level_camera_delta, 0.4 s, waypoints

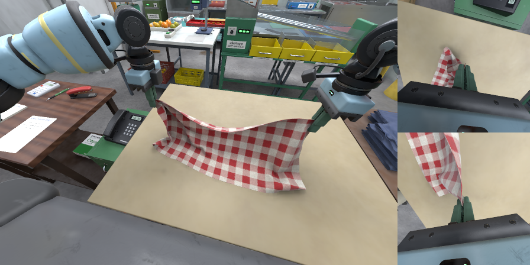R 331 283 260, -1 100 -4, 21 4 98, 2. L -157 284 373, -2 100 -4, 23 5 97, 3. Base. Camera 443, 0 76 64, 100 0 0

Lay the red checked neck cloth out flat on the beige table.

R519589588486500503499 L520589586487500503497 B500500500
